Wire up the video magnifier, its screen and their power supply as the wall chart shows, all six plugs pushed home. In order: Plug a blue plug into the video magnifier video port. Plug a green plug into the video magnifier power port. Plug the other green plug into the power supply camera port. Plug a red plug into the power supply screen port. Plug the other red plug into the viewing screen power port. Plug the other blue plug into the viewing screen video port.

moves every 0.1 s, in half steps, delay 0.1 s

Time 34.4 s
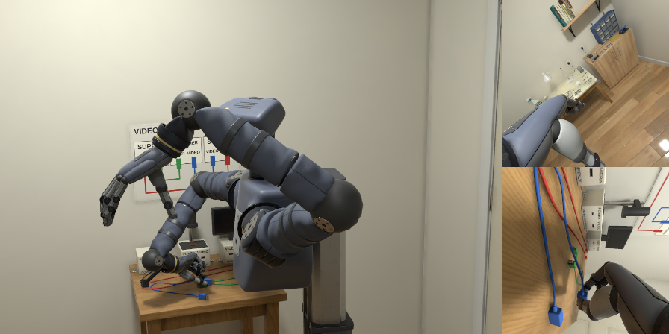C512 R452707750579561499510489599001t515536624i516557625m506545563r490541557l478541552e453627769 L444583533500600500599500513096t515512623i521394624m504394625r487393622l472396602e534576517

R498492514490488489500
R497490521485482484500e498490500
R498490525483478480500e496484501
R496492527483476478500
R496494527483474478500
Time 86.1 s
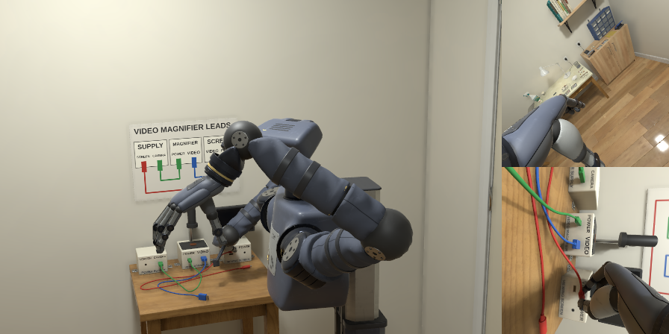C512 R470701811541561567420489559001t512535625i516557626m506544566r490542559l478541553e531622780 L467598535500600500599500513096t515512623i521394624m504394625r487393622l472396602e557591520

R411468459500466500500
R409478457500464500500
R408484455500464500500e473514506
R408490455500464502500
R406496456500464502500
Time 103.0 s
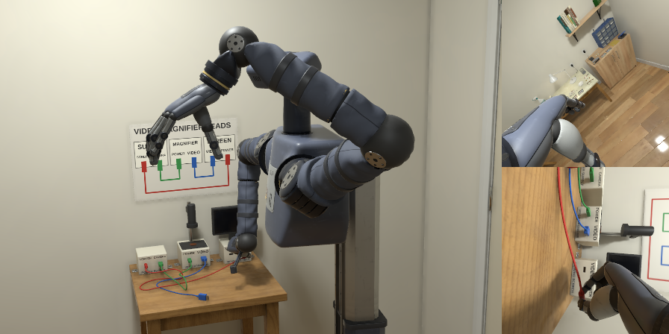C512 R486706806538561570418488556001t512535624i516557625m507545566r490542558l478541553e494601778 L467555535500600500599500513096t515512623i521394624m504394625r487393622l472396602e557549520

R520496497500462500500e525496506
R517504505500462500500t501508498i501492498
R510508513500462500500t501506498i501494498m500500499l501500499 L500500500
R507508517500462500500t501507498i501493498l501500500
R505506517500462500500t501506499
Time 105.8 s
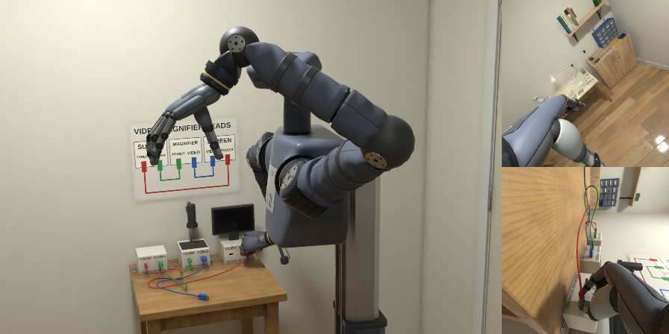C512 R486709818470561573405488471001t512535624i516557625m507545564r490543557l478541551e502606779 L467555535500600500599500513096t515512623i521394624m504394625r487393622l472396602e557549520

hold
hold
R499500506t501511497i501490497
R498500510500498500500t502516495i502486495
R496500513t502519494i503483493
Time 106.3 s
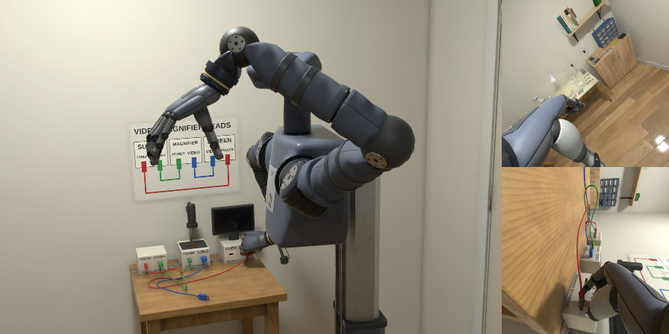C512 R486708819470561573405488471001t512535624i516557625m507545563r490543556l478541551e502606779 L467555535500600500599500513096t515512623i521394624m504394625r487393622l472396602e557549520

R496500517502498500500t503521492i504480491l500501500
R495502519502498500500t503523491i504478490
R493502521500498500500t503525490i504476489
R493500523
R493500523r500500499
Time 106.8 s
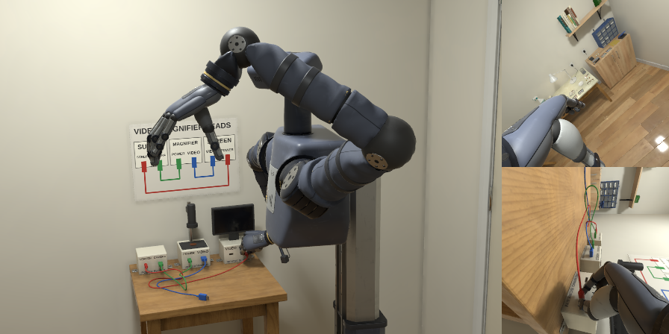C512 R486708820468562572406488469000t513536624i516556625m507545563r490543556l478542551e502607779 L467555535500600500599500513096t515512623i521394624m504394625r487393622l472396602e557549520

hold
R495500517
hold
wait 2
R499500504502502502500
R501500494502504502500
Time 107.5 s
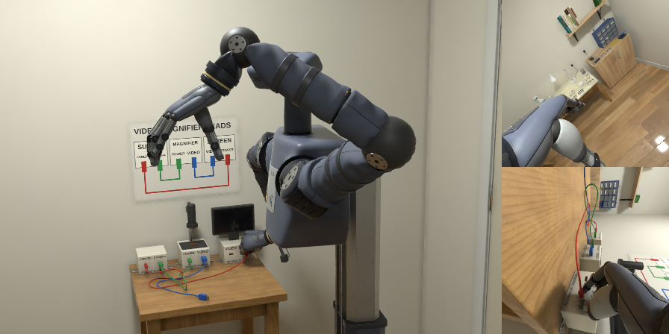C512 R486708821468562572406488469000t513536624i517556625m507545563r490543556l478542551e502607779 L467555535500600500599500513096t515512623i521394624m504394625r487393622l472396602e557549520

R501500494
hold
hold
hold
hold
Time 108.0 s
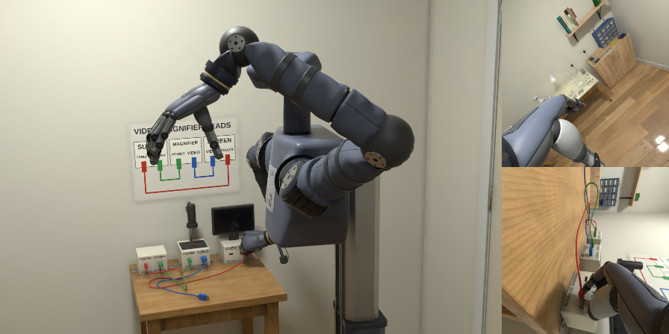C512 R486708820469561573405488471000t512536624i517556625m507545563r490543556l478542551e502607779 L467555536500600500599500513096t515512623i521394624m504394625r487393622l472396602e557549520

hold
R498498502
R497498507t503519493i503482492
R498498502t501507498i501494498
R500498498t499499500i499501500
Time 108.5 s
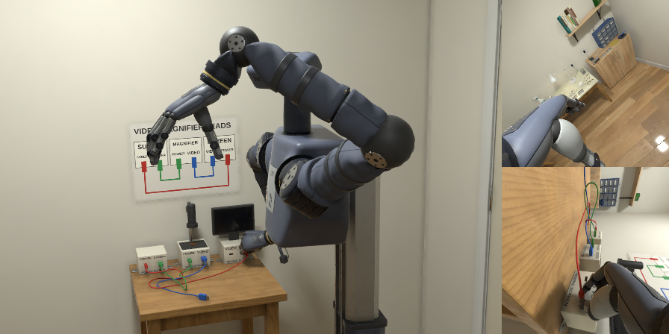C512 R486708821469561573405488471000t512536624i517556625m507545563r490543556l478542551e502607779 L467555535500600500599500513096t515512623i521394624m504394625r487393622l472396602e557549520

R502500498t499498500i499502500
R502500498t499497500i499503500
Rt500496500i500504500
Rt502494500i499506500m500500502r500500503l501498503
R500500500t503496500i499505500m500499507r500499504l500499503
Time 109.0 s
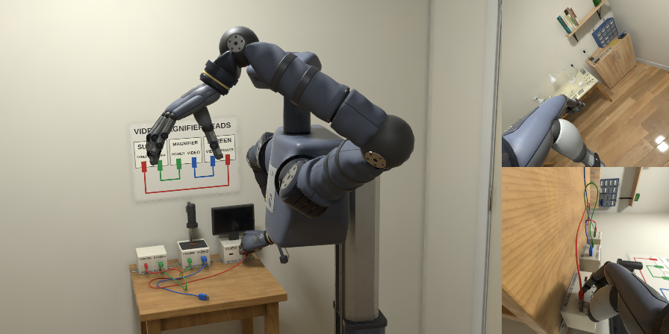C512 R486708820469561573405488471005t511532624i517560626m507545563r490543556l478542551e502606779 L467555535500600500599500513096t515512623i521394624m504394625r487393622l472396602e557549520

Rt503498500m499499505r500498507l500499504
Ri499501500r500499504l500499502
Rm500499504r500501504l501497504
R500498498m500499504r500500502l501498503
R501496496r500500502l501499503
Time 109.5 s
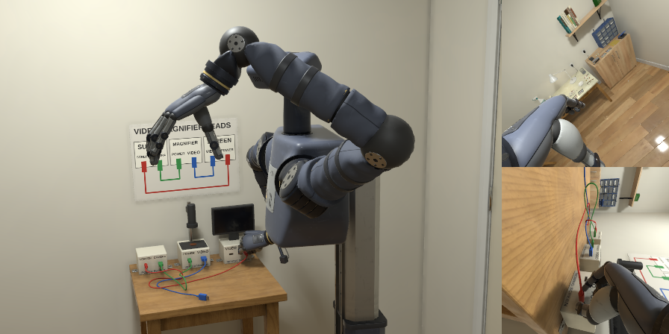C512 R486708820469561573405488471011t514528624i515565626m506543569r490541562l478540556e502606779 L467555535500600500599500513096t515512623i521394624m504394625r487393622l472396602e557549520

R504492489500502500500m500500502
R507484481500504500500m500501502r500499501
R507474477500510500500r500499501l500501501
R504468473500520500500r500499501
R500464472500528500500
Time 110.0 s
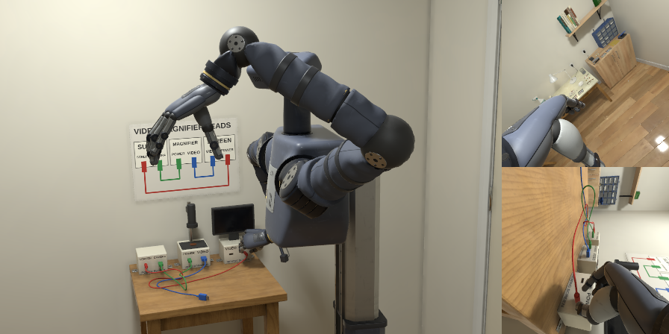C512 R487705817472561574404488474011t514528624i515565626m507543574r490541565l479539559e502602780 L467555535500600500599500513096t515512623i521394624m504394625r487393622l472396602e557549520

R494456473500534500500r500500501
R485458468500538500500i500501500
R478468461500538500500
R471480456500538500500
R469488454500538500500
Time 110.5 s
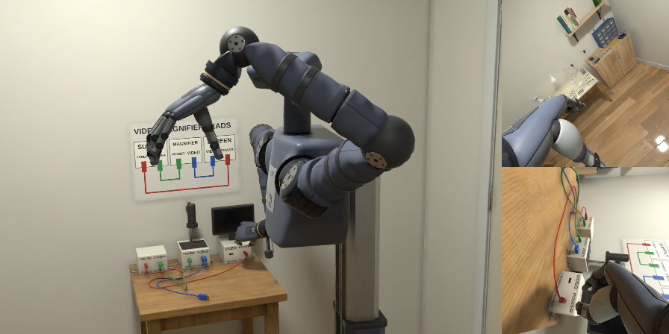C512 R485695808497561579401488506011t514528624i515566626m506543574r490540566l479539559e505589782 L467555535500600500599500513096t515512623i521394624m504394625r487393622l472396602e557549520

R469494454500538500500
R469496454500538500500
R469498454500538500500
R469500454500538500500
R471502454500538500500
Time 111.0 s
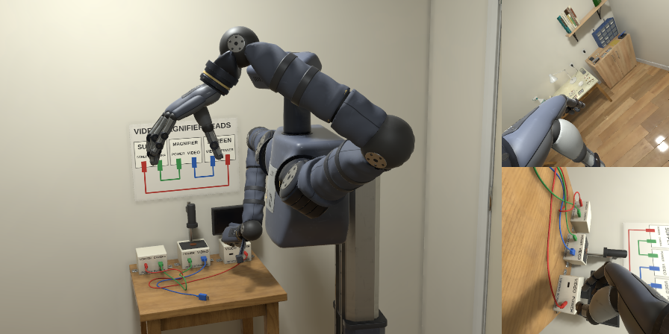C512 R478693795525561575409488540011t514528624i515566626m506543574r490540566l479539559e502593781 L467555535500600500599500513096t515512623i521394624m504394625r487393622l472396602e557549520

R471502454500538500500
R469504456500538500500
R469504458500538498500
R469504458500538498500
R471504458502540500500
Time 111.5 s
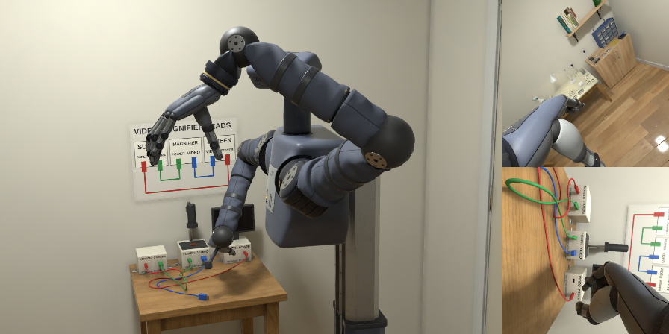C512 R471693783550561561429488570011t514528624i515566626m506543574r490540566l479539559e493603778 L467555535500600500599500513096t515512623i521394624m504394625r487393622l472396602e557549520

R471506458502540500500e453536473
R471508458500538500500
R469508458500538500500
R471510458500538500500
R473510458500538500500e453522469
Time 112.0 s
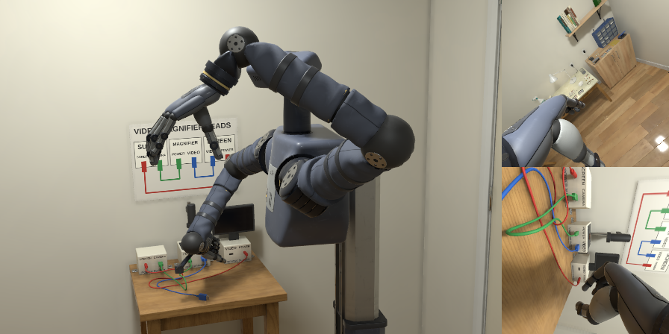C512 R463695770569561539459488590011t514528624i515566626m506543574r490540566l479539559e482613771 L467555535500600500599500513096t515512623i521394624m504394625r487393622l472396602e557549520

R474512460500538500500e446510466
R472512460500538500500e448508463
R472514460500538500500e454512463
R474514460500538500500e460514464
R474516460500538500500e464516463
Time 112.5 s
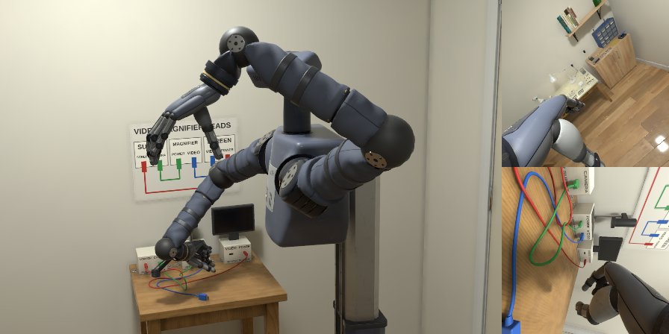C512 R456698758578561512494488599011t514528624i515566626m506543574r490540566l479539559e469618761 L467555535500600500599500513096t515512623i521394624m504394625r487393622l472396602e557549520

R476520459500538500500e470520462
R476522459500538500500e474522461
R478520463498534500500e476518463
R481518468498530502500e475512467
R486516476500524500500e479508471
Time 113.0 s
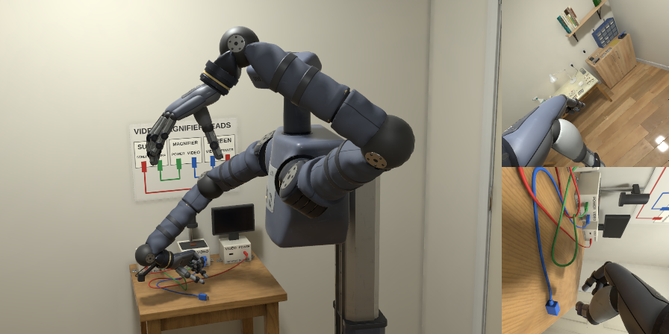C512 R450704746578561485528488595011t514528624i515566626m506543574r490540566l479539559e460623751 L467555535500600500599500513096t515512623i521394624m504394625r487393622l472396602e557549520

R489512481500518500500e484508476
R492508489500510502500e492504487
hold
hold
hold
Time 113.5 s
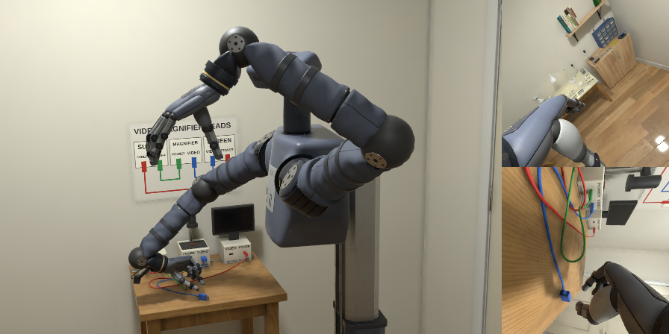C512 R447707741575561474542488590011t514528624i515566626m506543574r490540566l479539559e457625746 L467555535500600500599500513096t515512623i521394624m504394625r487393622l472396602e557549520

hold
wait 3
R504510497500498500500e495502493
R509524495500496500500e487504484
R509534495500494500500
R506536497
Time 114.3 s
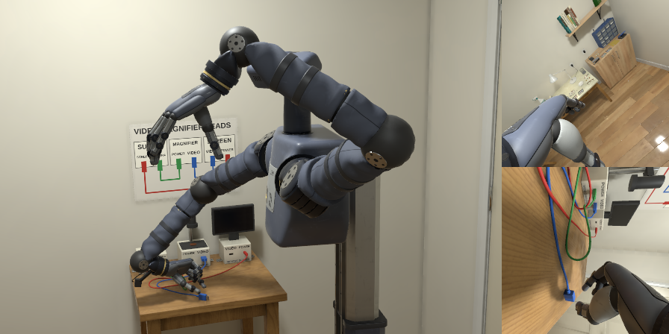C512 R448710741575561475540488591011t514528624i515566626m506543574r490540566l479539559e456625744 L467555535500600500599500513096t515512623i521394624m504394625r487393622l472396602e557549520

R504532497500498500500
R502522500
R502512500
hold
hold
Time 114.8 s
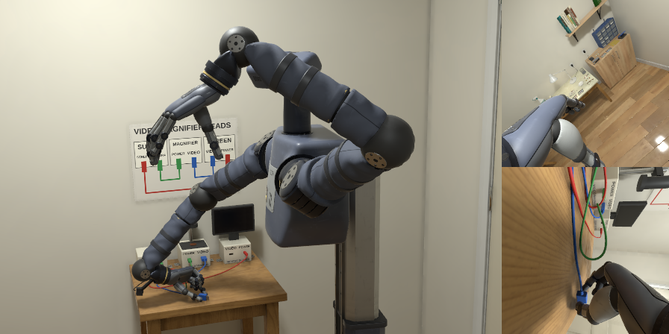C512 R449716740576561476538488592011t514528624i515566626m506543574r490540566l479539559e455629739 L467555535500600500599500513096t515512623i521394624m504394625r487393622l472396602e557549520

Rt500504500i500495500
Rt500505500i500494500
Ri500494500
Rt501504500i501493500
Rt501504500i501494500
Rt500504500i501493500
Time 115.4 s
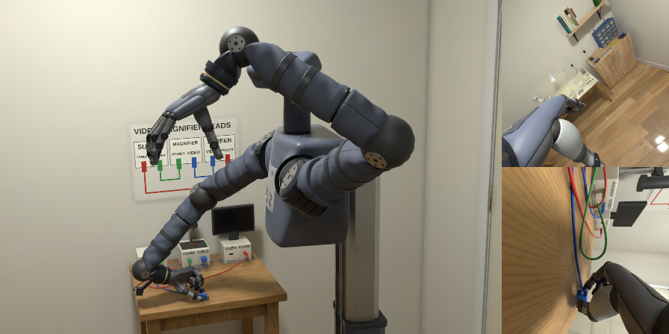C512 R449716740575561476538488592003t515533624i516559626m506543574r490540566l479539559e455629739 L467555535500600500599500513096t515512623i521394624m504394625r487393622l472396602e557549520

Rt500503499i500495498
R500500500t501507497i502491496m500500498r500500498l500500499
Rt502513495i503487494m500500497r500500497l500500497
Ri502488495m500500497l501500497
R500498500m500500497r500500497
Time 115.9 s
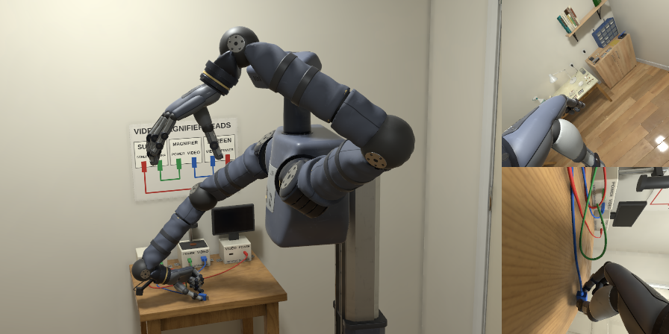C512 R449716740575561476538488592001t515534624i517556625m506543573r490540565l479539558e455629739 L467555535500600500599500513096t515512623i521394624m504394625r487393622l472396602e557549520

R500492500500496500500m500500497r500500497l501501498
R500484500500492500500m500500497l500500498
R500476498500484500500m500500497r500500497l500500498
R499470496500474500500i502488496m500500497r500500497l500500498
R497468494500468500500e488466514
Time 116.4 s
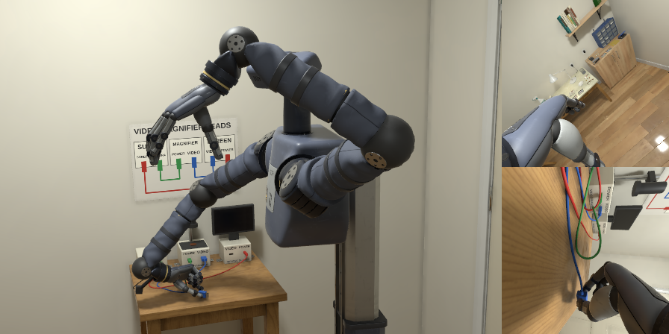C512 R449713740577561482532488594001t515534624i516556625m507544568r490540561l479540555e455627742 L467555535500600500599500513096t515512623i521394624m504394625r487393622l472396602e557549520

R499470496500468500500m500500497r500501497l500501498e483464509
R500480498500478498500e488476504
hold
Rm500501498r499501499l500501499
hold
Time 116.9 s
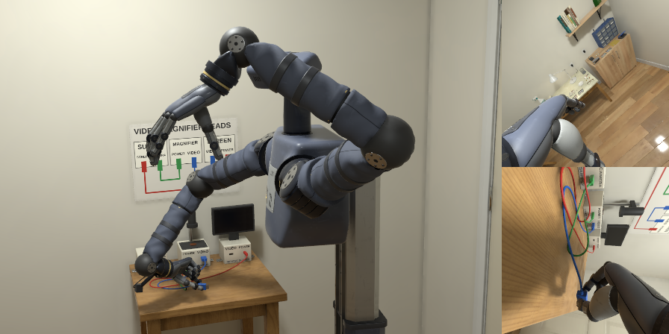C512 R449707740579561499511488599001t515534624i516556626m507544565r491541557l479541552e453620744 L467555535500600500599500513096t515512623i521394624m504394625r487393622l472396602e557549520

hold
Rr500502499
R502498500
R503490506495494495500
R504480514490486489500
R507472519485482484500
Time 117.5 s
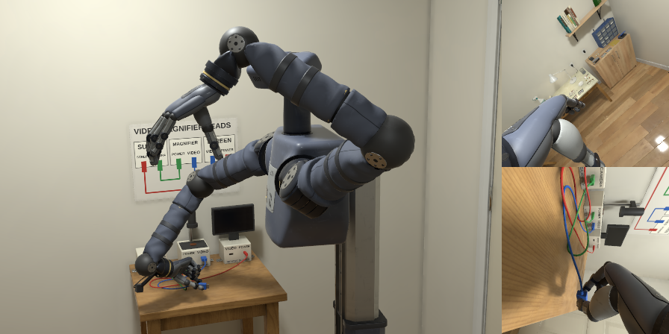C512 R449706741580560499509489599001t515534624i516556626m507545563r490543556l478542551e453620745 L467555535500600500599500513096t515512623i521394624m504394625r487393622l472396602e557549520

R510468525483478480500
R513468530481476479500
R513472532481476479500
R515476532481476479500
R515478534481474479500
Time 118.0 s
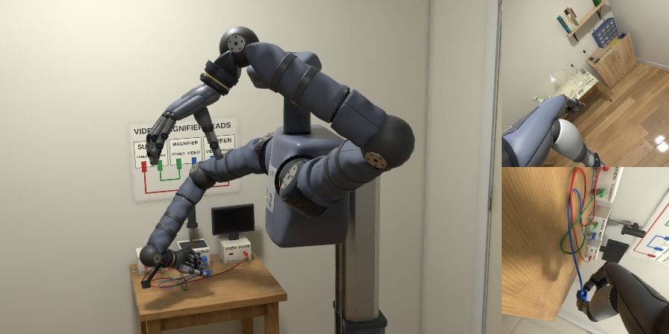C512 R452698748589545508488506599001t515534624i516556626m507545563r490543556l478542551e455614751 L467555535500600500599500513096t515512623i521394624m504394625r487393622l472396602e557549520

R516482538480474477500
R516486538482474476500
R518490538483476478500
R518492538481476479500
R518494540481476479500
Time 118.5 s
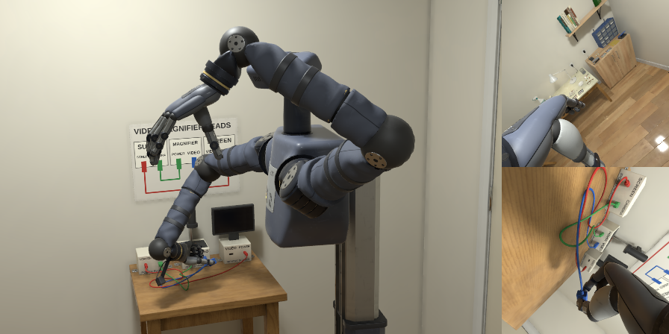C512 R457692758593529523469528591001t515534624i516556626m507545563r490543556l478542551e459609757 L467555535500600500599500513096t515512623i521394624m504394625r487393622l472396602e557549520

R518496540481474479500e515478520
R520498537481474479500
R520500537481476479500
R518502540481476479500
R518502540481476479500
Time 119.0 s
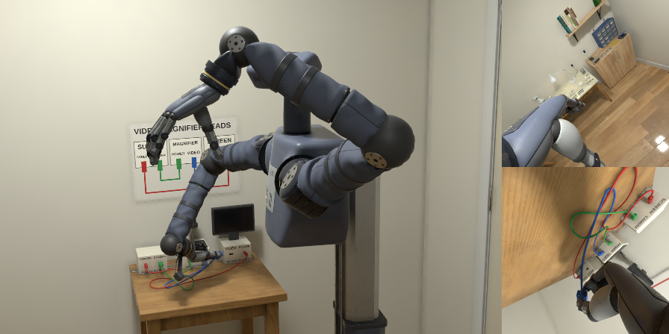C512 R462691770590516540458551575001t515534624i516556626m507545563r490543556l478542551e464605763 L467555535500600500599500513096t515512623i521394624m504394625r487393622l472396602e557549520

R520502539481476479500
R520504539481474479500e536496525
R518508540481474481500
R518510540481476479500
R516510540481476479500e533498519
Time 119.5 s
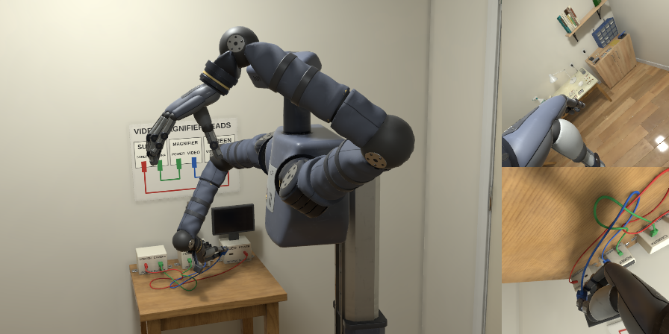C512 R466692781581507559455572553001t515534624i516556626m507545563r490543556l478542551e472603769 L467555535500600500599500513096t515512623i521394624m504394625r487393622l472396602e557549520

R516510540481474479500
R516514540481474479500
R514516540481476479500e528500514
R514516540481476479500
R514518540481476479500
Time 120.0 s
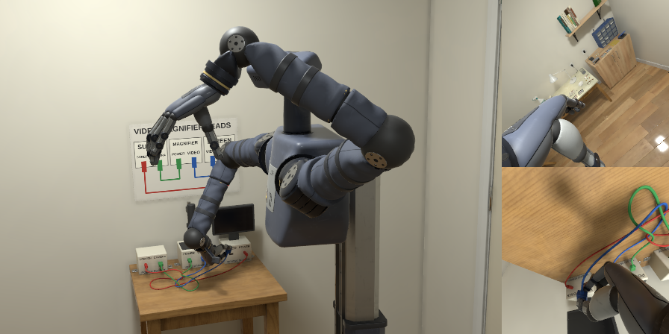C512 R470696793566504575462588528001t515535624i516556626m507545563r490543556l478542551e479603773 L467555535500600500599500513096t515512623i521394624m504394625r487393622l472396602e557549520

R510522539481474479500
R510524539481474479500
R508526539481476481500i502486495
R508526537481476481500
R507524531483480482500
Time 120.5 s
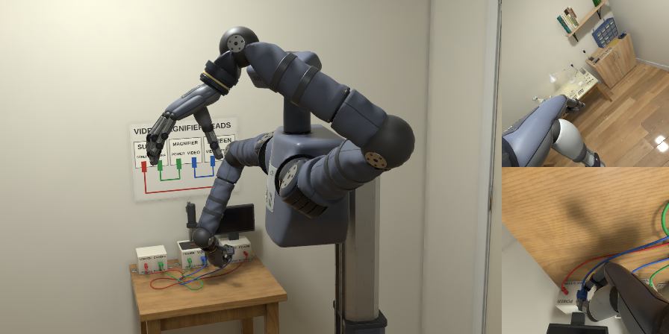C512 R472702804548507587477597504001t515535624i516556626m507545563r490543556l478542551e483602775 L467555535500600500599500513096t515512623i521394624m504394625r487393622l472396602e557549520

R504522528486484486500
R501522522491490491500
R501520520
R500512512
hold
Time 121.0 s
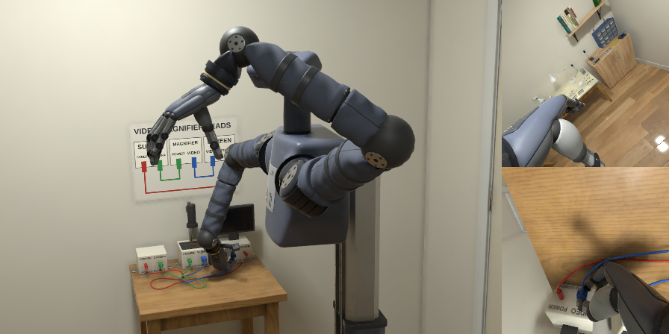C512 R473708811538512592489599492001t515534624i516556626m507545563r490543556l478542551e483605774 L467555535500600500599500513096t515512623i521394624m504394625r487393622l472396602e557549520

hold
hold
hold
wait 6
R501504504502494500500
R501506508506490497500
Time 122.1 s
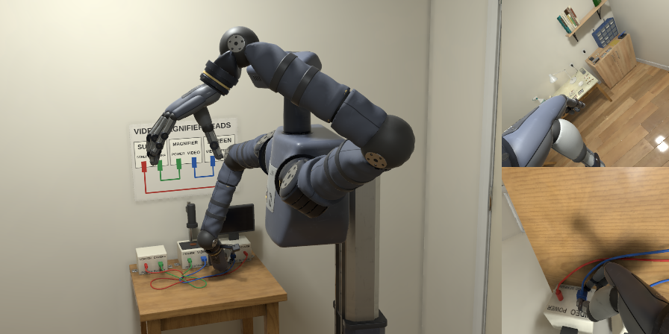C512 R472709812538512592488599492001t515534624i516556626m507545563r490543556l478542551e483605774 L467555535500600500599500513096t515512623i521394624m504394625r487393622l472396602e557549520

R500506510504492497500
R499504508
R499500506
R499500506
hold
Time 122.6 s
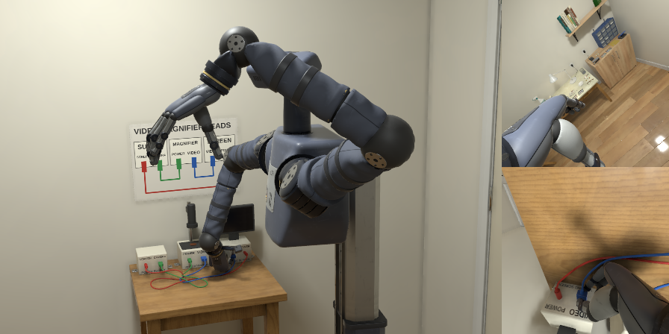C512 R472710814534510594490599493001t515534624i516556626m507545563r490543556l478542551e482606773 L467555535500600500599500513096t515512623i521394624m504394625r487393622l472396602e557549520

hold
hold
R499498508500500498500t502520493i504479491r500500501
R498498514498500498500t503529488i506471485
R499498518t503529487i506470484
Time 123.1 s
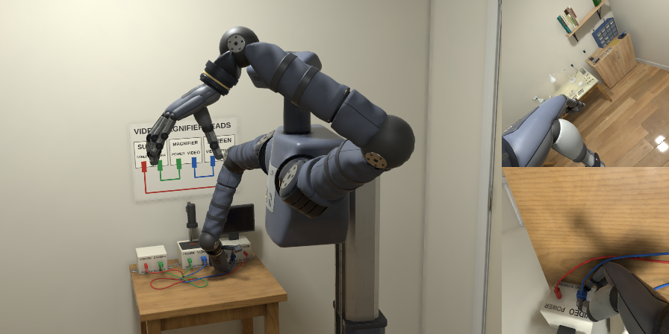C512 R472710815534510594491599493000t515535624i516556626m507545563r490543556l478542551e482606773 L467555535500600500599500513096t515512623i521394624m504394625r487393622l472396602e557549520

R497496521498500500500t503529487r500500499
R497498523
R496500525t503529487
hold
hold
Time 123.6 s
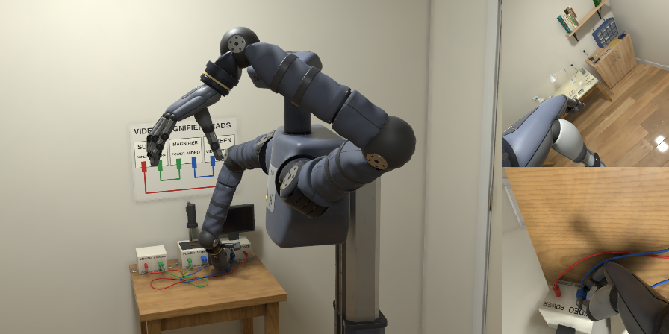C512 R471710817534512593491599491000t517536624i517556626m507545563r490543556l478542551e482606773 L467555535500600500599500513096t515512623i521394624m504394625r487393622l472396602e557549520

R500498516
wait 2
R501500504504500499500
R501500494506500501500
R501500494
R501500494i506469484
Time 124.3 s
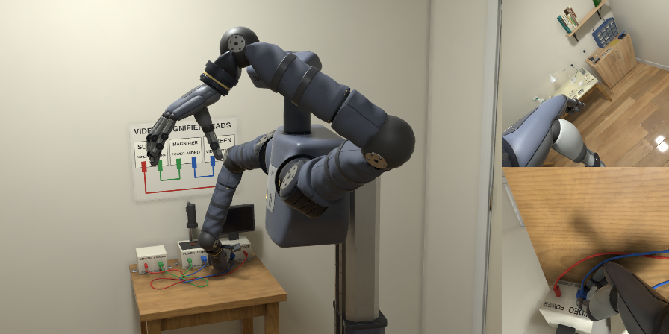C512 R472710816534510594490599493000t516536624i516556626m507545563r490543556l478542551e482606773 L467555535500600500599500513096t515512623i521394624m504394625r487393622l472396602e557549520

hold
hold
hold
hold
R498500502
R497498507
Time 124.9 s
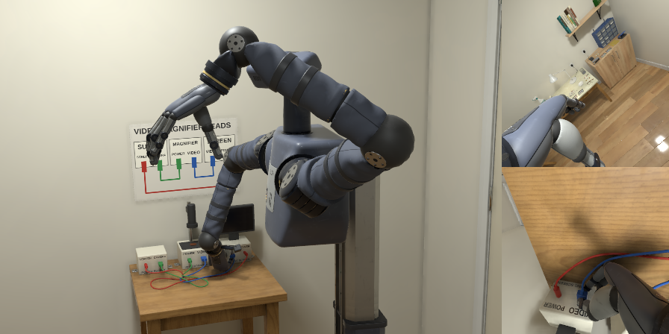C512 R472710816534510594490599493000t515536624i516556626m507545563r490543556l478542551e482606773 L467555536500600500599500513096t515512623i521394624m504394625r487393622l472396602e557549520

R498498502t502521492i504478490m500500502r500499502l500500501
R500498498t500505498i501495497m500500504r500499504l500499503
R499498496t500494500i499508499m500498508r500497507l501498507
Rt499492501i498509500m500499509r500498508
R499498496t500491501i499509500
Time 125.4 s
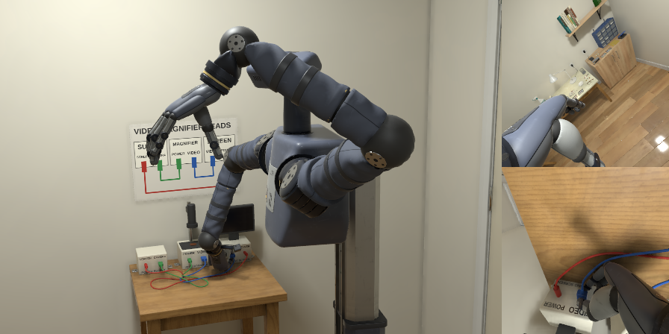C512 R472710816534510594490599493002t515535624i516559625m507544567r490542560l478540554e482606773 L467555536500600500599500513096t515512623i521394624m504394625r487393622l472396602e557549520

Rt500495501i499507500m499500502r500500502l500500502
Rt500499500m499500502r500500501
Rl500500501
Rm500500501
R500496498i499500500
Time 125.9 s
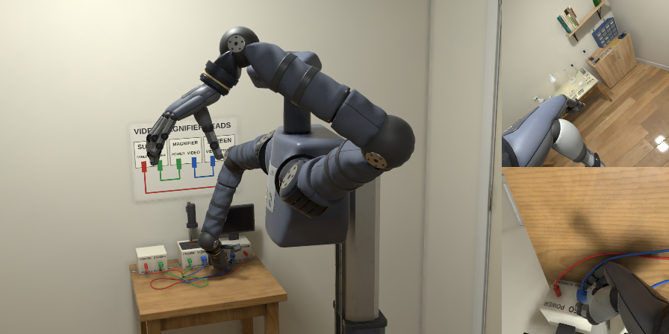C512 R471709816534510594490599493013t515528624i515568625m506543574r490540565l479539559e482606773 L467555535500600500599500513096t515512623i521394624m504394625r487393622l472396602e557549520

R499494492i499498500
R493492481i500497500
R488490472500504502500
R485480466501512506500
R483466466502518512500
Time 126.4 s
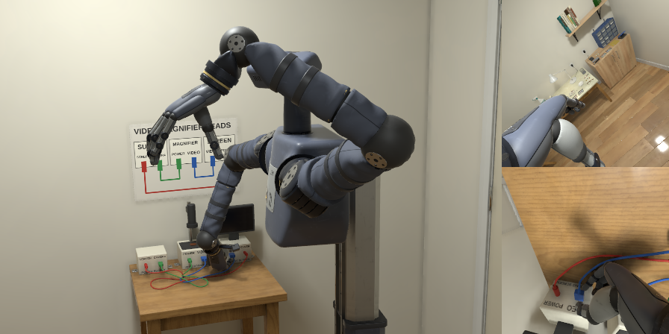C512 R470708812535510593489599493012t515528624i515567625m506543574r490540566l479539559e482605774 L467555535500600500599500513096t515512623i521394624m504394625r487393622l472396602e557549520

R482446474500524516500
R483432484501530518500
R480426487501532518500
R474428486501532518500
R469430484501532518500
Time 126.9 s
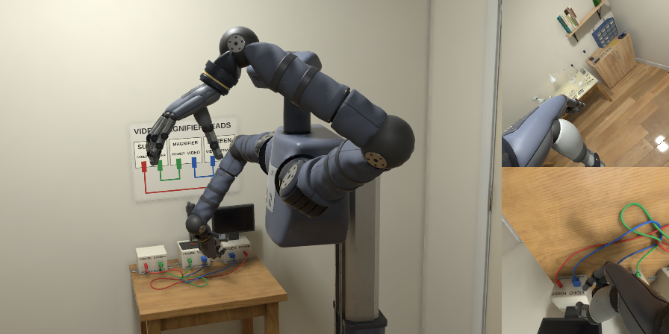C512 R466693805553516583474597498012t515528624i515566625m506543574r490540566l479539559e489597777 L467555535500600500599500513096t515512623i521394624m504394625r487393622l472396602e557549520

R469434482500530516500
R469446480500526514500
R471458482502520512500
R475472484501516508500
R482486487501510506500
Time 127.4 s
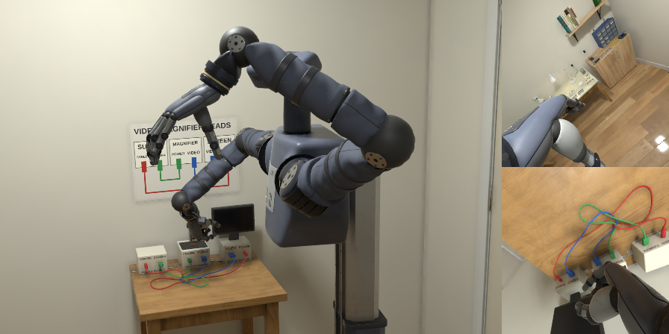C512 R458677800569526567460591506012t515528624i515566625m506543574r490540566l479539559e493592779 L467555535500600500599500513096t515512623i521394624m504394625r487393622l472396602e557549520

R489496494
R496500499500502500500
hold
hold
hold
